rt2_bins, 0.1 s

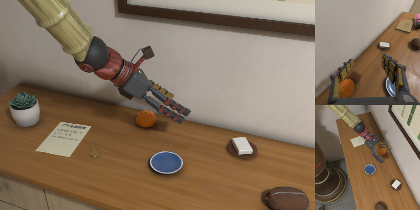R 744 240 111, 77 -8 -64, -10 -99 0, 95. Camera 395 -446 583, 34 78 -52, 92 -39 0

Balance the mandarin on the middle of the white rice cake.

0 114 141 125 128 126 135 71
